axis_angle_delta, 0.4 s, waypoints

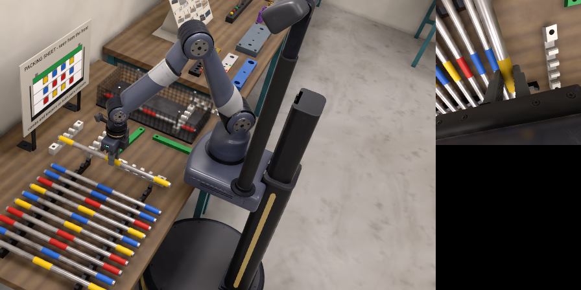R 392 263 940, 0 0 -100, 1 -100 0, 19. Base. Camera -166 1386 2137, 14 -76 -64, -91 -35 21

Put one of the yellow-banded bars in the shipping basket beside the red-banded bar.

position: 0.6 -5.7 7.4; rotation: -0.12 -0.26 -0.96 0.5; gripper: 0.0
base: 0.0 0.0 0.0
